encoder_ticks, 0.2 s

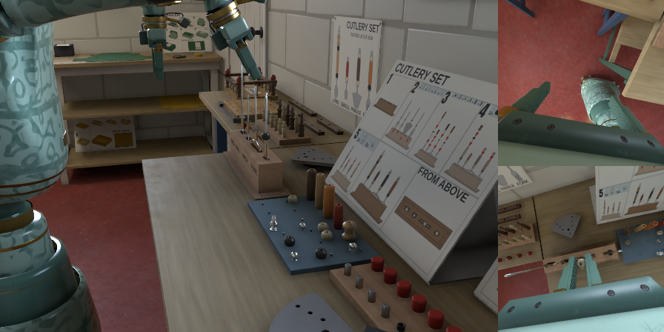R joints 108 27 -95 102 102 -97 -74, 563 -90 239, 45 0 -89, 0 -100 0, 17. L joints 134 69 -128 127 -112 96 -156, 387 317 190, 0 0 -100, 0 -100 0, 110. Torso joints 304. Base. Camera 295 -1134 402, 22 92 -33, 97 -24 -1
3281,2358,970,3206,3206,942,1209,17,3573,2835,597,3487,779,3137,271,110,304,0,0,2048

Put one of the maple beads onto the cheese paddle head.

3275,2355,971,3194,3199,947,1199,0,3573,2835,597,3487,779,3137,271,110,304,0,0,2048
